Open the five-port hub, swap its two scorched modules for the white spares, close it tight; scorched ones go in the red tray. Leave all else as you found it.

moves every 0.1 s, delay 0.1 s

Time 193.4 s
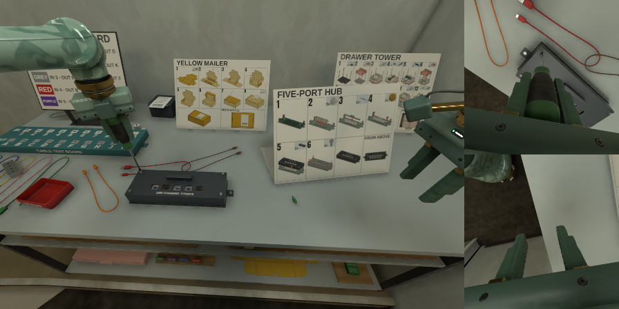C542 R581561299500600500505500600039e633524252 L427571346499600500584501555029e389510284

L499501500501443500500e499500499
L500501500501443500500
L500501500501442500500
L500501499501442500500e508482497
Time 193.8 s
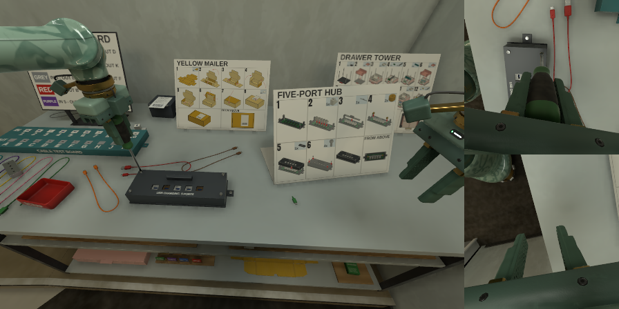C542 R581561299500600500505500600039e633524252 L427571347500600500510500599029e390509284

L500498500500458500500e510481497
L500493500500482500500
L501491500500511501500
L500494499500538501500
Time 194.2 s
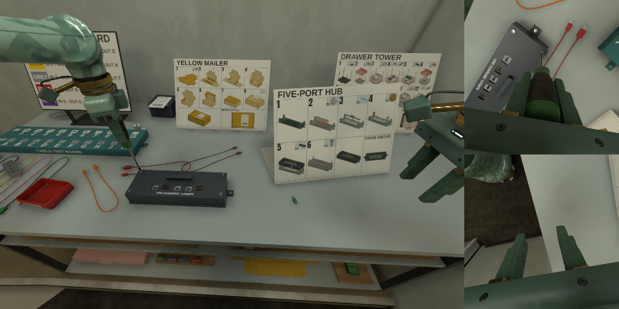C542 R581561299500600500505500600039e633524251 L427569346500600500465500594029e393502282

L500498499499552500500e491518503
L500500500499555500500e489525504
L499500500500555500500
L500500499500555500500
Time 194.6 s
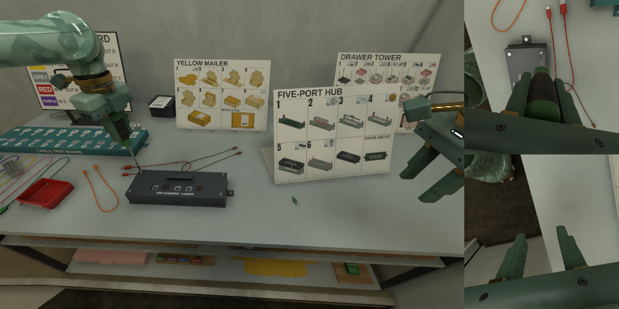C542 R581561299500600500505500600039e633524251 L427569346500600500540500591029e390509284

L501499499499556500500
L500499499499555500500
L500500500499555500500
L500500500500555500500
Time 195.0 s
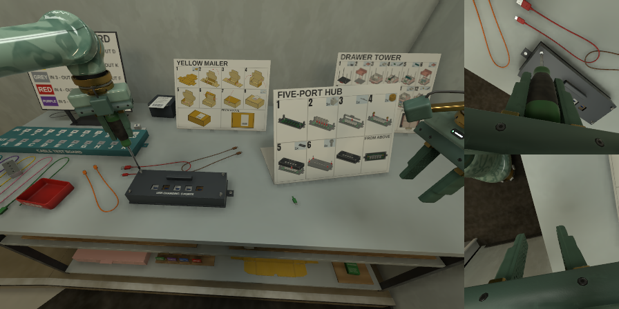C542 R581561299500600500505500600039e633524251 L427568346500600500596500530029e387516285

L500499499500555500500
L500499499499555500500
L501500499499556500500
L501500499500555500500
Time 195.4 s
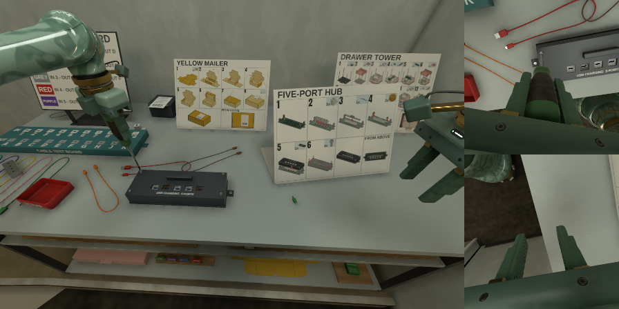C542 R581561299500600500505500600039e633524251 L427568346500600500585500447029e386522286

L500499499500555500500
L500499499500555501500
L500500500500556501500e500508501
L500500500499556500500
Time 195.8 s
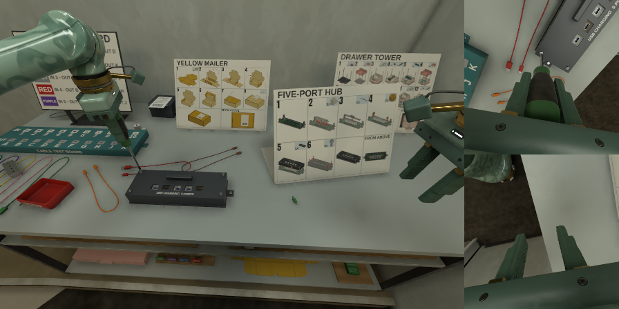C542 R581561299500600500505500600039e633524251 L427569346500600500516500401029e386527287

L500499500499555500500
L500499499500556500500
L500499499500555500500
L500500499499555501500
